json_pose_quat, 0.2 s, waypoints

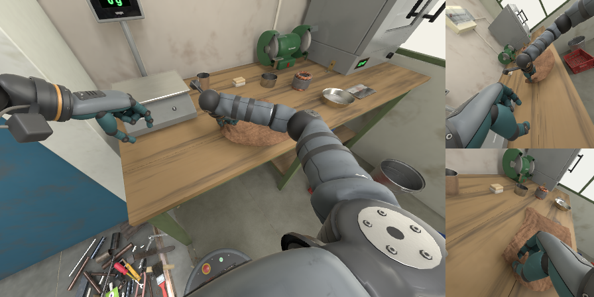R 552 -251 841, 25 5 -97, 23 -97 1, 0, tips 17 37 123, 16 57 124, 7 44 63, -10 43 56, -22 42 51. L 454 32 1003, 9 -19 -98, -42 89 -21, 24, tips 15 -20 124, 15 -74 125, 7 -44 74, -10 -40 66, -21 -40 59. Camera 123 -34 1264, 56 -28 -78, -44 -90 0
{"right": {"position": [0.552, -0.251, 0.841], "rotation": [0.011, -0.985, -0.117, -0.127], "gripper": 0.000, "thumb": [0.017, 0.037, 0.123], "index": [0.016, 0.057, 0.124], "middle": [0.007, 0.044, 0.063], "ring": [-0.010, 0.043, 0.056], "little": [-0.022, 0.042, 0.051]}, "left": {"position": [0.454, 0.032, 1.003], "rotation": [0.023, -0.216, 0.971, -0.102], "gripper": 0.024, "thumb": [0.015, -0.020, 0.124], "index": [0.015, -0.074, 0.125], "middle": [0.007, -0.044, 0.074], "ring": [-0.010, -0.040, 0.066], "little": [-0.021, -0.040, 0.059]}}

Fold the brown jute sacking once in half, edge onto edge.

{"right": {"position": [0.556, -0.277, 0.870], "rotation": [0.009, -0.979, -0.170, -0.115], "thumb": [0.016, 0.043, 0.121], "index": [0.017, 0.050, 0.122], "middle": [0.007, 0.044, 0.064], "ring": [-0.011, 0.044, 0.056], "little": [-0.021, 0.041, 0.051]}}
